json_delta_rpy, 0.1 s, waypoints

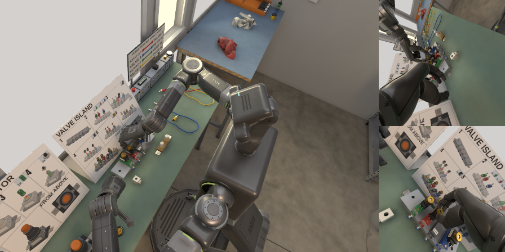R 438 21 101, -1 1 -100, 93 37 -1, 11, tips 16 34 124, 23 60 125, 6 60 125, -10 42 56, -22 42 51. L 380 236 108, 42 2 -91, 0 100 2, 29, tips 15 -25 125, 24 -69 125, 6 -69 125, -10 -40 66, -21 -39 59. Base. Camera 92 487 1065, 14 -59 -79, -89 -43 17

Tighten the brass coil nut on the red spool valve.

{"right": {"position": {"x": -0.6, "y": 1.2, "z": 0.1}, "rotation": {"roll": -0.3, "pitch": -0.2, "yaw": -51.9}, "grip": 0.00, "thumb": {"thumb_x": 2.2, "thumb_y": 17.9, "thumb_z": -6.2}, "index": {"index_x": -2.2, "index_y": -11.2, "index_z": -4.0}, "middle": {"middle_x": 0.0, "middle_y": -10.2, "middle_z": -4.3}, "ring": {"ring_x": -0.2, "ring_y": 0.2, "ring_z": -0.4}, "little": {"little_x": 0.7, "little_y": -0.9, "little_z": 0.0}}, "left": {"position": {"x": 0.0, "y": -0.3, "z": 0.3}, "rotation": {"roll": 0.3, "pitch": 0.0, "yaw": -0.2}, "thumb": {"thumb_x": 0.2, "thumb_y": 0.4, "thumb_z": -0.2}, "index": {"index_x": -0.9, "index_y": -0.5, "index_z": 0.2}, "middle": {"middle_x": 0.0, "middle_y": 0.7, "middle_z": 0.0}, "ring": {"ring_x": 0.0, "ring_y": 0.0, "ring_z": -0.5}, "little": {"little_x": 0.7, "little_y": -0.1, "little_z": -1.6}}, "base": {"forward": -0.4, "left": 0.1, "turn_left": 0.0}}
